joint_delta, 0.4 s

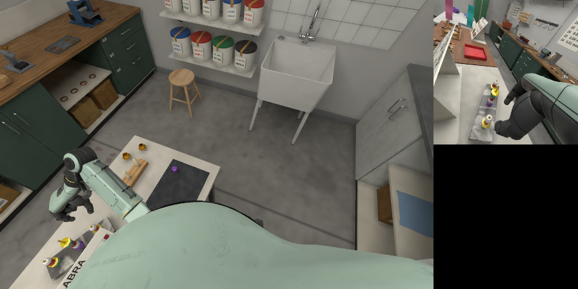R joints -33 23 88 39 -99 -51, 444 402 206, -19 0 -98, -13 99 2, 27, tips 20 24 149, 20 88 150, 8 52 90, -13 49 80. Torso joints 841. Base. Camera 97 -24 953, 53 -18 -83, -32 -95 0

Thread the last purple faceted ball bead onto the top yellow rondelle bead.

R605464514500507488501t500500500i500500500m500500499r500500500 B500500500
